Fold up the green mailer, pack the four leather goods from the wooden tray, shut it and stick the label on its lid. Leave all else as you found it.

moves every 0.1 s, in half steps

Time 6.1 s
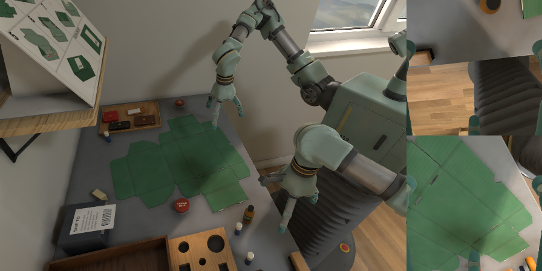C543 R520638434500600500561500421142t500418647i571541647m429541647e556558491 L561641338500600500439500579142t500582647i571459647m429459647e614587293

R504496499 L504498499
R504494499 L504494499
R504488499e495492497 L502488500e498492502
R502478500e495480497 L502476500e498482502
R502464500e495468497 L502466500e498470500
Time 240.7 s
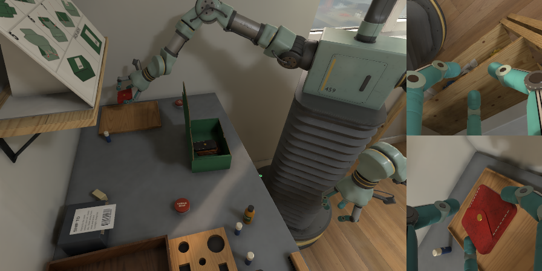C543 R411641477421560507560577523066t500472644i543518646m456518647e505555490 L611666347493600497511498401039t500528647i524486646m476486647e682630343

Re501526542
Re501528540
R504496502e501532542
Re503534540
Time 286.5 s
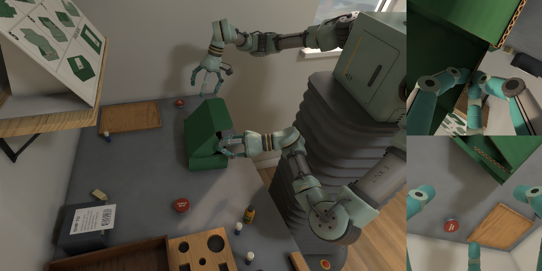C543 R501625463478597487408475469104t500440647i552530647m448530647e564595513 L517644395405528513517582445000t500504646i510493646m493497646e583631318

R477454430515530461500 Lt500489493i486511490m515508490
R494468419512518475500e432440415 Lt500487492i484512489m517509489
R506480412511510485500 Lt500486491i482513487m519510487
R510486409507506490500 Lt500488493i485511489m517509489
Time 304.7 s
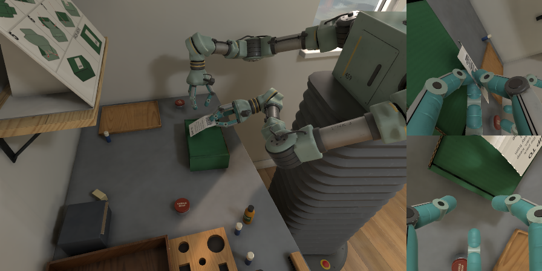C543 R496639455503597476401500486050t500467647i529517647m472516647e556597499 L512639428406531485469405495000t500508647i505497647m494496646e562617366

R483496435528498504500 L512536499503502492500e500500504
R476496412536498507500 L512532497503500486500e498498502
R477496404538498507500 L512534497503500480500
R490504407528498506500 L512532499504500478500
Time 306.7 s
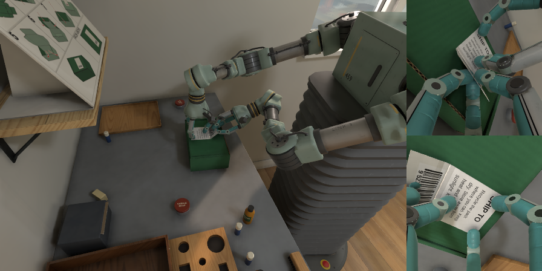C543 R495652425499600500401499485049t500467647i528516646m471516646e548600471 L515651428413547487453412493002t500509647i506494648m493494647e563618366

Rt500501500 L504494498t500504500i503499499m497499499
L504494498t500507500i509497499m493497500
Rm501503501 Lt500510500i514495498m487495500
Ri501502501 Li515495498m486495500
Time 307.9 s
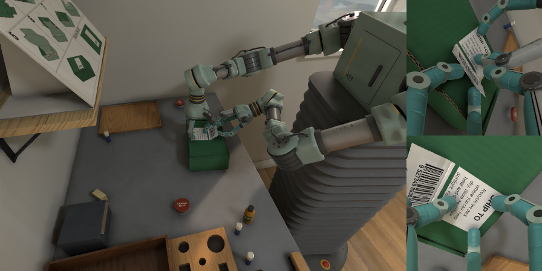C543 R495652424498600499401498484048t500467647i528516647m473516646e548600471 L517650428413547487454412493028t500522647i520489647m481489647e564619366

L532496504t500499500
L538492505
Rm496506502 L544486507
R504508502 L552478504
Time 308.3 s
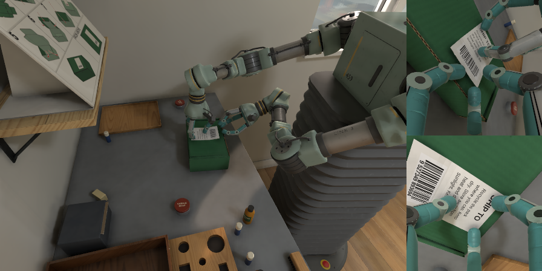C543 R495652424498600499401498485049t500467647i528516647m473516647e548600471 L523648429413547487453412493027t500521647i519490647m481489647e568623367

R506496502 L551462488
R510484503 L546448467
R522480506500500500500i502502501m495505501 L534448440e545548463
R532482504500500504500i501500500m498501500 L525456424e546548449
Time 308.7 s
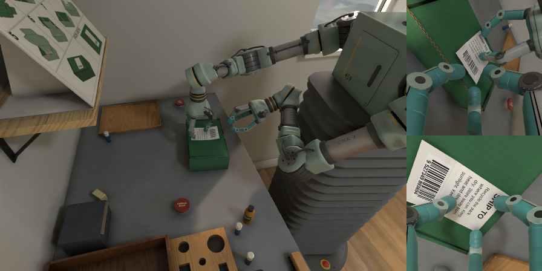C543 R496650425499600500401499485054t500467647i529519648m469521648e548600473 L530641423413548487453412493027t500521647i519490647m481489647e575631365

R534498502i500498499m501497499 L520464413e546544439
R526512502i499498499m502496499 L518468411e542538439
R514520501m502496499 L516470411e542532439
R506520500 L514472413e540528443
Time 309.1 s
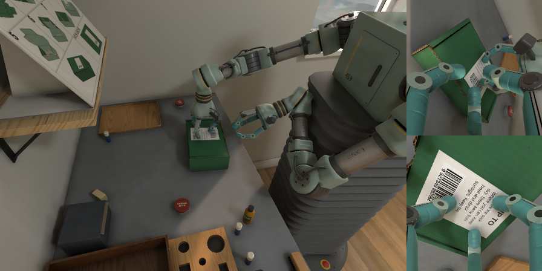C543 R500652426497600500401497485051t500467647i529517647m470517647e550602477 L533636408413547487453412493027t500521647i519490647m481489647e584639355

R502512498 L511474423e538524451
R504508498500500500500 L510478437e531518462
R506496500m502500500 L507486460
R512482501
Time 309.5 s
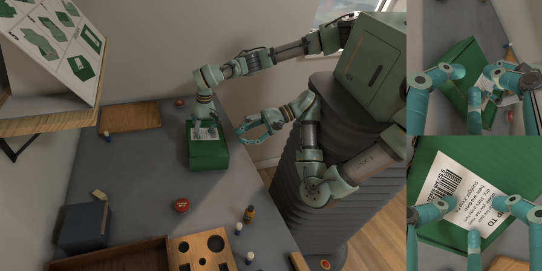C543 R500652426496600500401496485051t500467646i528517646m470517646e550602477 L535632399413547487453412493027t500521647i519490647m481489647e590642348

R522478504m502499500
R532482504500500502500
R534498504e511514515
R526512502
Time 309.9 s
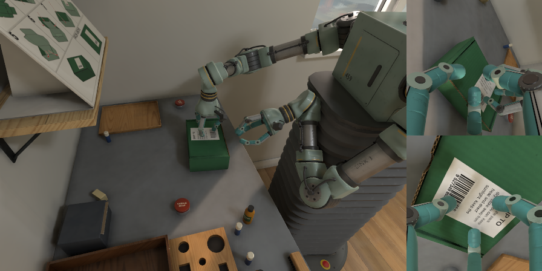C543 R505650427495600500401495485049t500467646i529517647m472516646e551602481 L535632398413547487453412493027t500521647i519490647m481489647e590643348

R514518501m499500500
R504518498
R502512498 L500498498
hold
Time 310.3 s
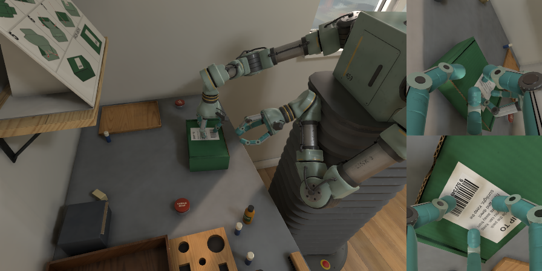C543 R506652427496600499401495485050t500467646i528517646m472516646e552604481 L535632398413547487454412493027t500521647i519490647m481489647e590643348

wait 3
Rt500501501m500501501 L500498498
L500500498
hold
hold
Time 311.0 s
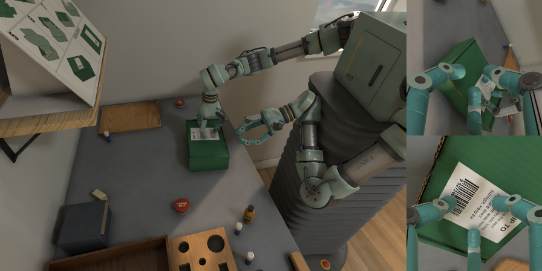C543 R506652427496600500401496485049t500467647i528517646m472516647e552604480 L535632398413547487454412493027t500521647i519490647m481489647e590642347

R502510498t500501500 L500498498
hold
Ri501500501
R502488498m499502501
R502448498
R503418520496500502500
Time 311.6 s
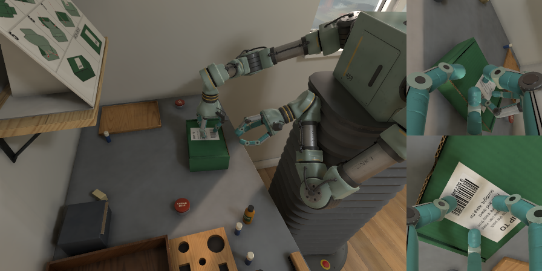C543 R506650426496600500401496485050t500468647i529517647m471517647e552603481 L534633398413547487453412493027t500521647i519490647m481489647e590642347

R506410555488500505500t500499500i500500499m500499500
R512426591479498507500m500499499e531482602
R515436607475498508500e548496612
R514440613475498508500e557498608
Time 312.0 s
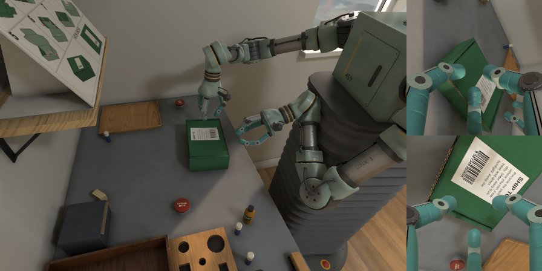C543 R507637438493599490402491484050t500467647i529517646m471517647e555597496 L535632398413547487454412493027t500521647i519490647m481489647e590643347

R512440613477498508500e559492602
R511446601477496506500
R508454587481498507500
R508466561488498505500
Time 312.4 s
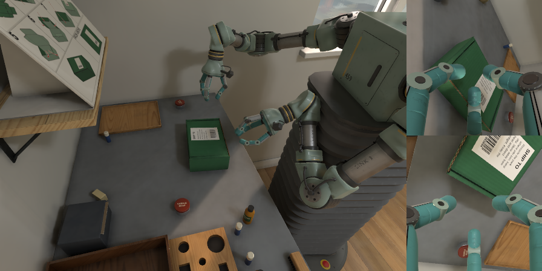C543 R508628457488596476402484485051t500467647i529517646m471517647e565596513 L534633398413547487453412493027t500521647i519490647m481489647e590643347

R506480532
hold
hold
hold
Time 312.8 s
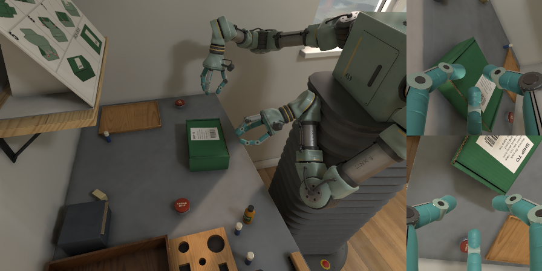C543 R509626461487596474403483485051t500467647i529517646m471517647e568595517 L534632398413547487453412493027t500521647i519490647m481489647e590643347

R502496498500500500500
R502496498
hold
hold
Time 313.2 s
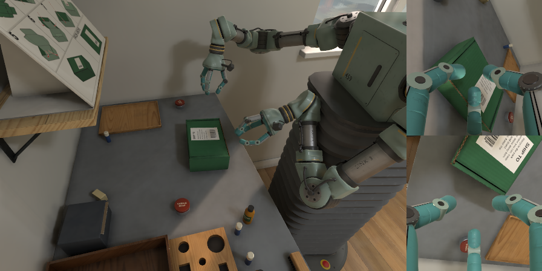C543 R509626461487596474403483485051t500467647i529517646m471517647e568595517 L534632398413547487454412493027t500521647i519490647m481489647e590643347

hold
hold
hold
hold
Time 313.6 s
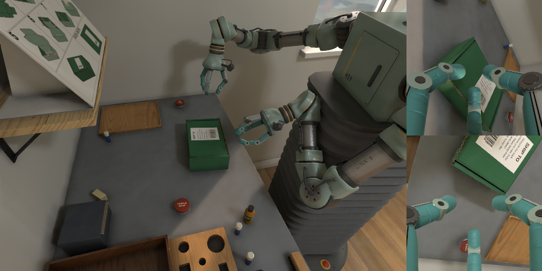C543 R508626461487596474403483485051t500467647i529517646m471517647e568595517 L534632398413547487453412493027t500521647i519490647m481489647e590643347

hold
hold
hold
hold
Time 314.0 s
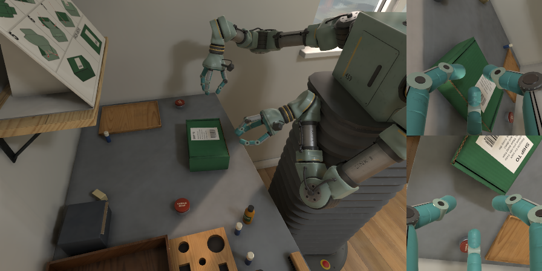C543 R508626461487596474403483485051t500467647i529517646m471517647e568595517 L534632398413547487453412493027t500521647i519490647m481489647e590643347

done
